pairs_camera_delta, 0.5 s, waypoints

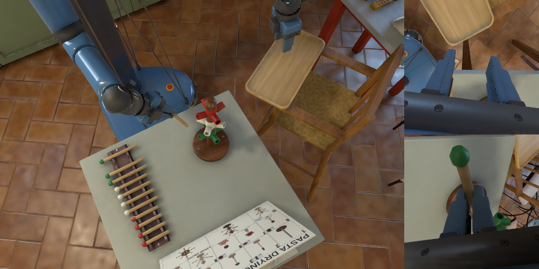R -106 -75 1028, 57 10 82, 58 -75 -31, 10. L 257 -294 983, 15 36 92, 33 86 -40, 44. Base. Camera 1859, -3 -38 -93

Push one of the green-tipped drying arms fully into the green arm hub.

R: position x=+47 y=-43 z=-5 rotation rx=+13.3 ry=+5.8 rz=+14.8 grip=-3 | L: position x=+0 y=+0 z=+0 | base forward=+0 left=+0 turn_left=+0.0
